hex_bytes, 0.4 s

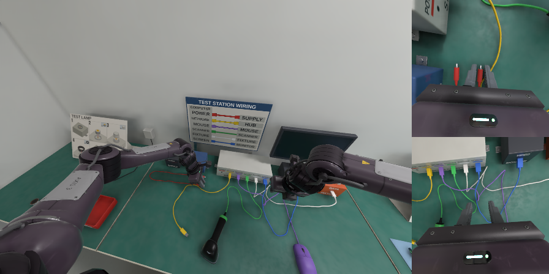R 296 529 296, 7 94 34, 98 0 -22, 36. L -19 687 429, 34 94 -6, -14 -1 -99, 17. Base. Camera 709, 0 63 77, 100 0 0

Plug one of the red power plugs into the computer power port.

800800800800800800AC874E7F9803800800800D94800800800
